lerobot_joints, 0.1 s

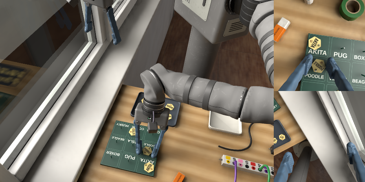R joints 145 -5 -145 93 -37 66 172, 491 0 1087, 0 0 -100, 54 -84 0, 124. L joints 78 66 -95 120 89 -104 -37, 481 387 874, 23 30 -93, 79 -61 0, 33. Camera 642 687 1532, -26 -62 -74, -92 39 0
{"right_j1.pos": 144.9, "right_j2.pos": -5.0, "right_j3.pos": -145.1, "right_j4.pos": 93.3, "right_j5.pos": -36.9, "right_j6.pos": 65.7, "right_j7.pos": 172.5, "right_grip.pos": 100, "left_j1.pos": 78.4, "left_j2.pos": 65.7, "left_j3.pos": -95.4, "left_j4.pos": 119.6, "left_j5.pos": 89.5, "left_j6.pos": -104.2, "left_j7.pos": -36.5, "left_grip.pos": 27}

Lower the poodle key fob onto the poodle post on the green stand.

{"right_j1.pos": 144.9, "right_j2.pos": -5.0, "right_j3.pos": -145.1, "right_j4.pos": 93.3, "right_j5.pos": -36.9, "right_j6.pos": 65.7, "right_j7.pos": 172.5, "right_grip.pos": 100, "left_j1.pos": 78.4, "left_j2.pos": 65.7, "left_j3.pos": -95.4, "left_j4.pos": 119.6, "left_j5.pos": 89.5, "left_j6.pos": -104.2, "left_j7.pos": -36.5, "left_grip.pos": 36}
